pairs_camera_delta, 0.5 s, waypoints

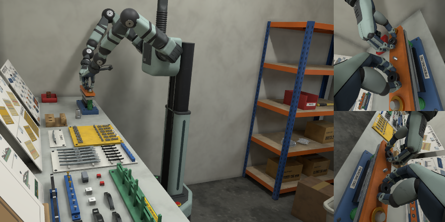R -488 -160 1712, -8 96 26, 1 26 -96, 21, tips 13 21 104, 20 55 105, 5 55 105, -8 34 48. L -445 -132 1623, -8 96 26, 82 22 -53, 21, tips 13 -22 104, 20 -55 105, 5 -57 105, -8 -35 48. Base. Camera 470, 8 -96 -26

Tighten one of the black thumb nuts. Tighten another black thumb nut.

R: position x=-2 y=-1 z=+1 rotation rx=-4.9 ry=+54.7 rz=+15.0 grip=-15 thumb thumb_x=+2 thumb_y=+13 thumb_z=-3 index index_x=-1 index_y=-6 index_z=-2 middle middle_x=+0 middle_y=-7 middle_z=-3 ring ring_x=+0 ring_y=+1 ring_z=-1 | L: position x=+1 y=+1 z=-2 rotation rx=-4.8 ry=+55.7 rz=+15.3 grip=-15 thumb thumb_x=-1 thumb_y=-11 thumb_z=-2 index index_x=-1 index_y=+5 index_z=-1 middle middle_x=+0 middle_y=+6 middle_z=-2 ring ring_x=-1 ring_y=-1 ring_z=-1 | base forward=+0 left=+0 turn_left=+0.0
